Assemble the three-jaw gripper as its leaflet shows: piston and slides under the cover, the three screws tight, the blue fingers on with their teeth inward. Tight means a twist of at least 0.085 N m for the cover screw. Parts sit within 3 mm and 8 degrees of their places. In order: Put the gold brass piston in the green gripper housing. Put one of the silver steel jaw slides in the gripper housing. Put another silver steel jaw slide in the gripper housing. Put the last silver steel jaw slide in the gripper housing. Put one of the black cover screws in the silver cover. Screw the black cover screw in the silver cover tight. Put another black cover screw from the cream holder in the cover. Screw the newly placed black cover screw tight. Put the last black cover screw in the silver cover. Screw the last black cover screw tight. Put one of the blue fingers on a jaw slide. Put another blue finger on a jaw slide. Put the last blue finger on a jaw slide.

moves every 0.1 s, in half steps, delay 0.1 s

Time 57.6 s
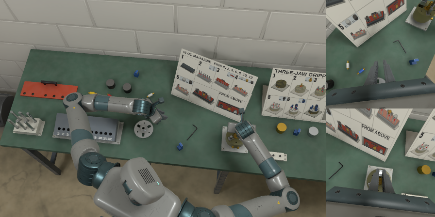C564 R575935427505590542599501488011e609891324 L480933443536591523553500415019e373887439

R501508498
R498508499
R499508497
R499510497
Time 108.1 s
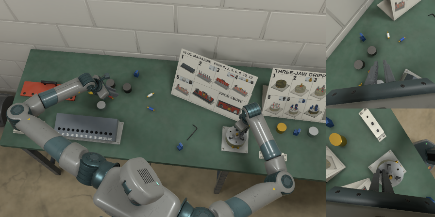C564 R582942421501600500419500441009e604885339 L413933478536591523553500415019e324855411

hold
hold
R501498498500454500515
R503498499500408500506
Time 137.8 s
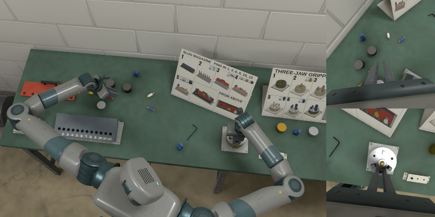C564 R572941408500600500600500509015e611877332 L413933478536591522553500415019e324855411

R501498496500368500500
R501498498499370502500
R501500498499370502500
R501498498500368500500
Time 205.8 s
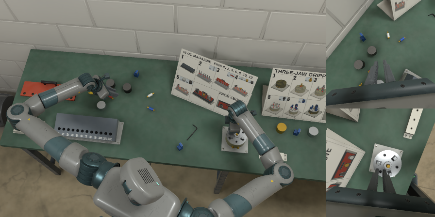C564 R566941423500600499515499401015e603879347 L413933478536591522553500415019e324855410

R501496496500378500500
R501496496499380502500
R501494498499380502500
R501494498499380502500
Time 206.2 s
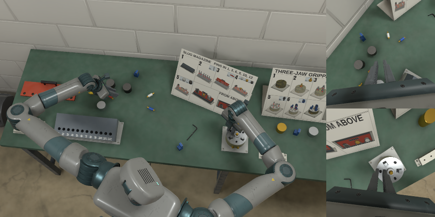C564 R566941423500600499579499438015e604875347 L413933478536591522553500415019e324855411

R501496496500380500500
R501496496502380501500
R501496496499380502500
R501496498499378502500
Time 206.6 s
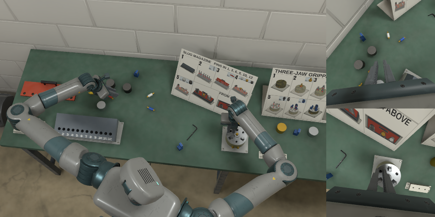C564 R566941423501600500600499508015e605872347 L413933478536591522553500415019e324855411

R501494498499386502500e502478507
R501496498499420502500
hold
hold
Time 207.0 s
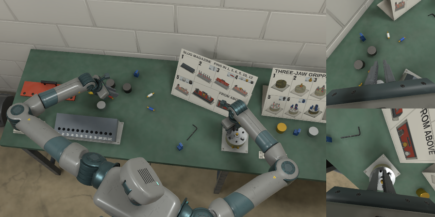C564 R566940423500600499581500558015e606869348 L413933478536591522553500415019e324855411

hold
hold
R499498497502500501485
hold
hold
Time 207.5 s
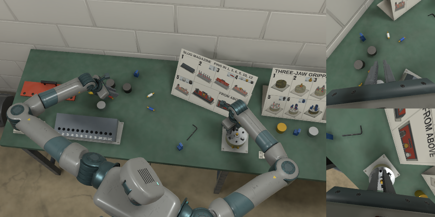C564 R566940423500600499581500559000e606869347 L413933478536591522553500415019e324855411

R501504496
R501508496
R501514498
R501516498
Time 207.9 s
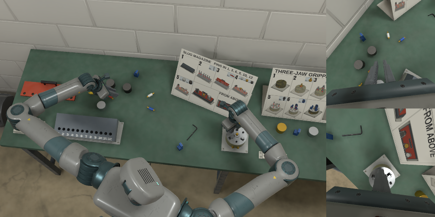C564 R566941423500600500581500559000e606869347 L413933478536591522553500415019e324855411

R501522498
R501528498
R501534498
R501540498498506499500
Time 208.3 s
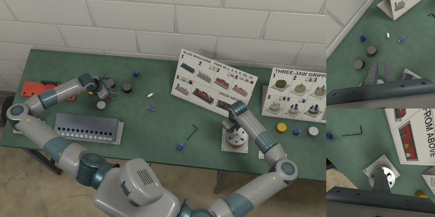C564 R566941423500600500581500559000e606869347 L413933478536591523553500415019e324855411

R501542496498516499500
R501544496498526499500
R501546496499530502500
R501546496499532502500
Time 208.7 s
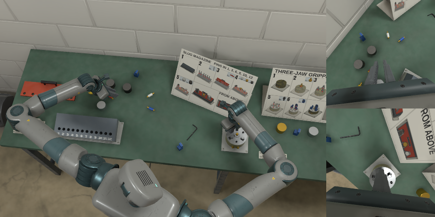C564 R566941423501600500586499550000e605870348 L413933478536591523553500415019e324855411

R501548496499534502500
R501546496498534499500
R501548496498534499500
R501548496498532499500
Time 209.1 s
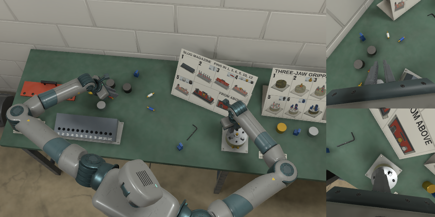C564 R566941423501600500595499532000e605871348 L413933478536591523553500415019e324855411

R501548496499532502500
R501546496499526502500
R501546496499518502500
hold
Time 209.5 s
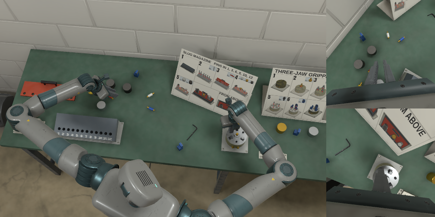C564 R566941423500600500599499516000e605872347 L413933478536591523553500415019e324855411

hold
hold
R501526496
R501508496
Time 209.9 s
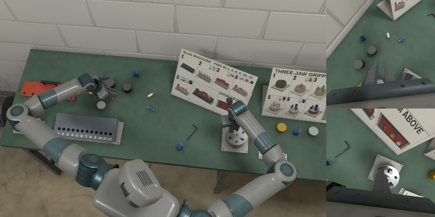C564 R566941423501600500599499514000e605872347 L413933478536591523553500415019e324855411

R501494498
R501480498500500500500
R501462498
R500454494
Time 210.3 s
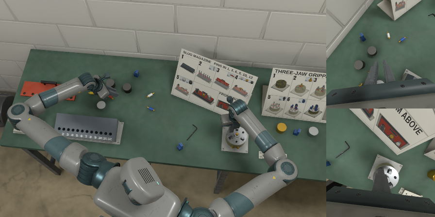C564 R566938423500600499599500514000e606870348 L413933479536591522553500415019e324855411

R500466494
hold
hold
hold
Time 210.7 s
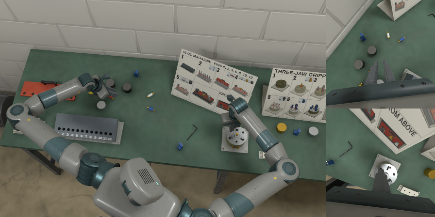C564 R566934423500600500599500514000e606868348 L413933478536591523553500415019e324855410

R501498498
R503494497500500500540
R518478498504504501540
R539464499508510501537
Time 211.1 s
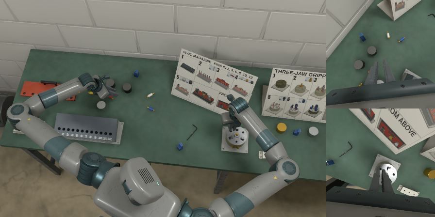C564 R567933423500600500599500513039e606868347 L413933478536591522553500415019e324855410

R572464500512516502500
R603476498515520501500
R623490499516524502500
R632498500517524500500
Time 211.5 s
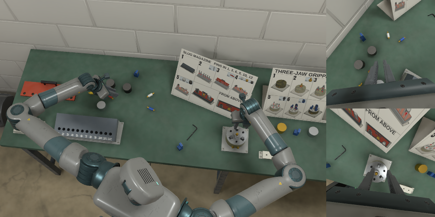C564 R583928423500600508600500502045e612865338 L413933478536591522553500415019e324855410

R633502501520524498500
R633502501520524498500
R633502501518524496500
R633500501518524496500
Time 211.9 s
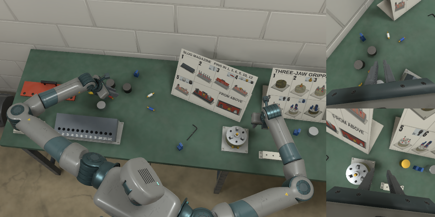C564 R607928424502598519599500487045e617865326 L413933478536591522553500415019e324855410

R633502501518524496500
R636502500518524496500
R633500501519524494500
R633500501517524493500
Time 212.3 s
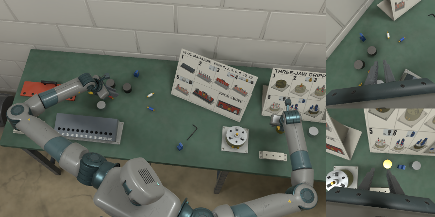C564 R631929425508596529596501472045e619866320 L413933478536591523553500415019e324855410

R625500500517524493500
R614500500515522493500e501496496
R592500499513516494500e500498500
R568498499508512494500
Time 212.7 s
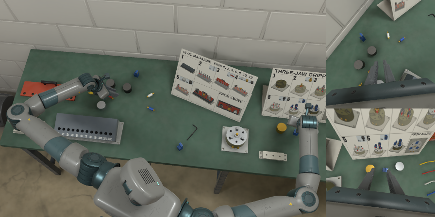C564 R652929425515592535592501460045e619865318 L413933478536591523553500415019e324855410

R539498497506508496500
R518498498
hold
hold
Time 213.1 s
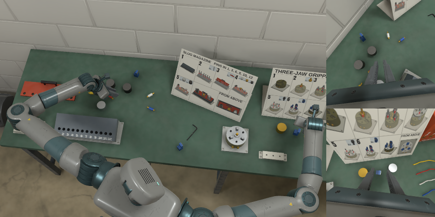C564 R657929425518591537590500456045e619866318 L413933478536591523553500415019e324855411

hold
R501538503
R503574503500498500500
R503598503
R503594503
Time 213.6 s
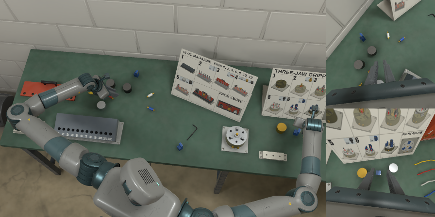C564 R658937425517591537590500457045e617870320 L413933478536591523553500415019e324855411

R502576501
R501556498
R499530497
R499512497
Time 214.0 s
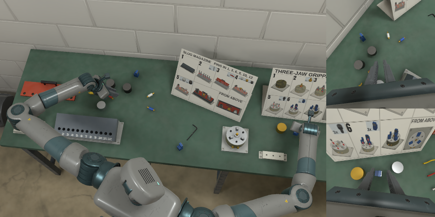C564 R658951426517591537590500457045e615876322 L413933478536591523553500415019e324855410

hold
hold
hold
R496498499500500500460
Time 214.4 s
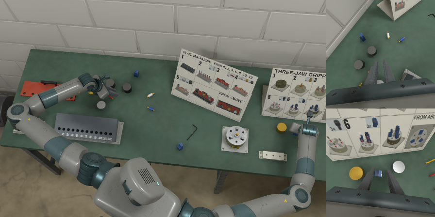C564 R658952426518591537590500457045e615876322 L413933478536591522553500415019e324855411

R496498499500500500460
R496498499500500500471
hold
hold
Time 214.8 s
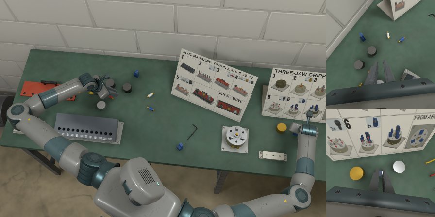C564 R658952426518591537590500457012e615876322 L413933478536591522553500415019e324855411

hold
R499470497
R494442498500498500500
R480414495503492499500
R456406493500484500500
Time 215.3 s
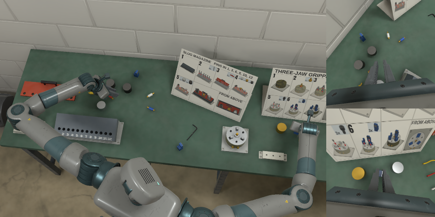C564 R657944426517591538591500459012e617872320 L413933478536591522553500415019e324855411

R423418490500476500500
R398436489499470502500
R380458485499468502500
R372466484499466502500
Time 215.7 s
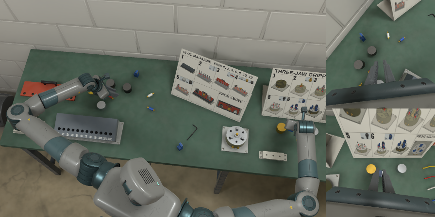C564 R641931424512591540597499474012e620868313 L413933478536591522553500415019e324855410

R370470483499466502500
R368470483499468502500e505488485
R368470483499468502500
R367470485499466502500
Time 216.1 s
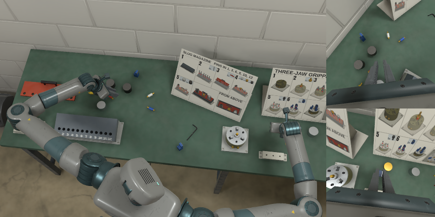C564 R618926422504591542600499493012e621866308 L413933478536591522553500415019e324855411

R368470483499466502500
R368470483499466502500
R370470483499468502500
R370470483499466502500
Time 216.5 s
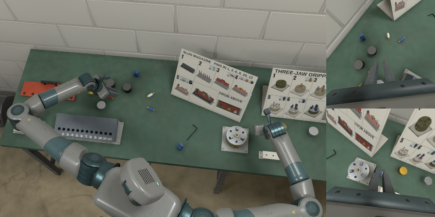C564 R595921419496591542599499514012e621865309 L413933478536591522553500415019e324855411

R368474483499466502500
R373480482499468502500e494498536
R393504485499472502500
R419530488499476502500
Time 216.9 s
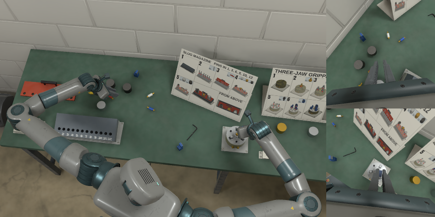C564 R572918417487591540595499532012e620865315 L413933478536591522553500415019e324855411

R452546491
R480542495
R495528496
R501518496
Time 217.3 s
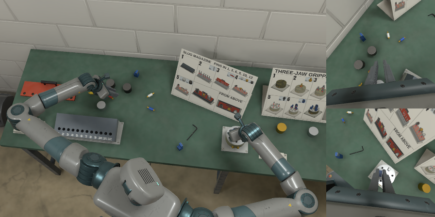C564 R566925416484591538592500538012e619869316 L413933478536591522553500415019e324855411

R501508496
hold
hold
hold
hold
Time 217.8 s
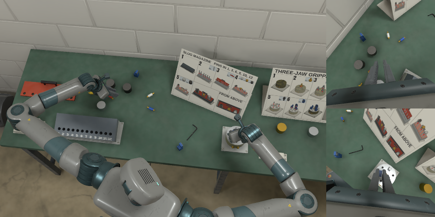C564 R567926416484591538592500538012e619870316 L413933478536591522553500415019e324855411

R501502498
R501504498500498500500
R501508498
R501506498
R501506498
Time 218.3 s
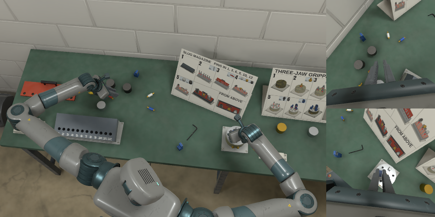C564 R567928416484591538592500539012e619870316 L413933478536591522553500415019e324855411

R501508498
R501510498
R501512498
R501512496
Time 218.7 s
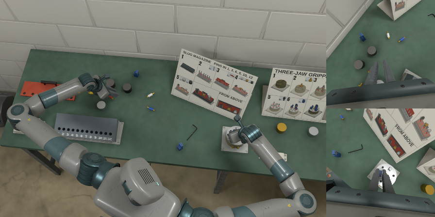C564 R567929416484591538592500539012e618871316 L413933478536591522553500415019e324855411

R499516496
R501512498
R499510497
R499510497
